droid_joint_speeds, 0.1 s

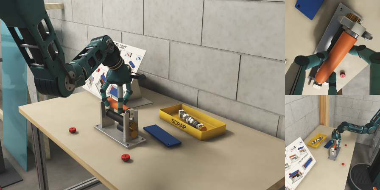R joints -14 19 88 -17 -71 -149, 542 93 124, 1 6 -100, -96 26 0, 56, tips 0 -19 155, 39 23 152, -39 23 153. Torso joints 810. Base. Camera -306 -620 552, 77 55 -33, 58 -82 0

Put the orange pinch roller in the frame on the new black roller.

[-0.09, 0.02, -0.17, -0.19, 0.06, 0.08, 0.72, 0.000, 0.000, 0.000, 0.000, 0.000, 0.000, 0.000, 0.000, 0.000, 0.000, 0.000, 0.000, 0.00]
